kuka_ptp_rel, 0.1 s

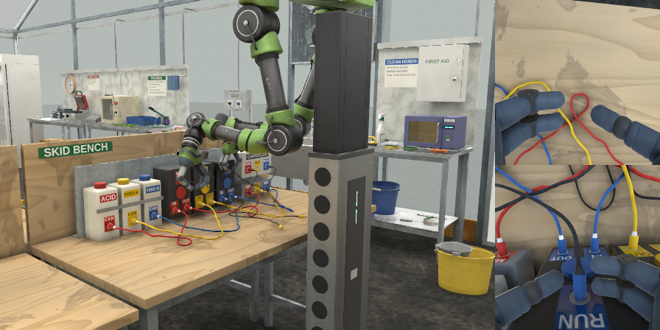R joints -21 13 84 -40 -107 -80, 523 -122 175, 0 0 -100, -4 100 0, 25, tips 0 -21 130, 12 20 131, -12 20 131. L joints 10 -21 123 -43 -103 -115, 263 334 203, -26 0 -97, 0 100 0, 24, tips 0 21 130, 12 -20 130, -12 -20 130. Torso joints 830. Base. Camera -920 1420 546, 65 -74 -16, -75 -66 0

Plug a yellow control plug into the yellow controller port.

R: PTP_REL {A1 -0.64, A2 -4.37, A3 6.44, A4 0.66, A5 -0.30, A6 4.34}
R: GRIP(24.4)
L: GRIP(23.9)
